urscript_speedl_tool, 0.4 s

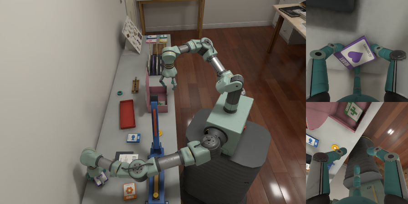R 54 893 1075, 2 100 -2, 100 -2 1, 57, tips 0 -37 146, 32 18 146, -32 18 146. L -398 1161 575, 0 100 0, 60 1 -80, 77, tips 0 46 146, 41 -23 146, -40 -22 146. Base. Camera 1175, -5 69 72, 100 7 0

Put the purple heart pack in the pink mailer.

speedl(in_tool([0.000, 0.000, 0.000, 0.00, 0.00, 0.00]), a=5) # right
rq_move(151) # right
set_thumb([0.000, 0.000, 0.000]) # right
set_index([0.000, 0.000, 0.000]) # right
set_middle([0.000, 0.000, 0.000]) # right
speedl(in_tool([0.000, 0.000, -0.030, 0.00, 0.00, 0.00]), a=5) # left
rq_move(143) # left
set_thumb([0.000, 0.006, 0.002]) # left
set_index([0.007, -0.007, 0.000]) # left
set_middle([-0.002, -0.003, 0.001]) # left
set_base([0.000, 0.000, 0.000])
